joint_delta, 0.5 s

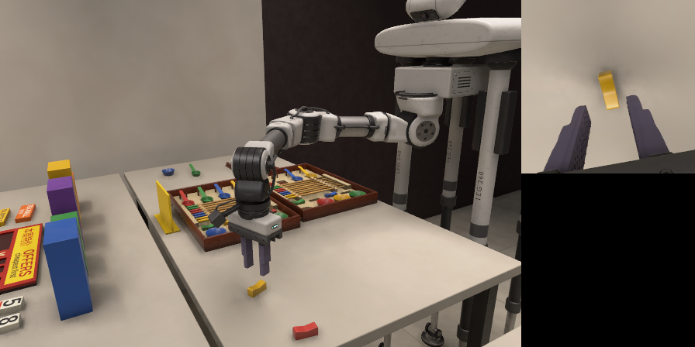R joints 18 96 -95 66 -82 88 27, 862 158 67, 0 -1 -100, 34 -94 0, 36. Torso joints 583. Base. Camera 1161 808 492, -42 -86 -30, -89 45 -4

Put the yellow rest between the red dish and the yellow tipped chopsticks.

R501479486503486477504494 B500500500
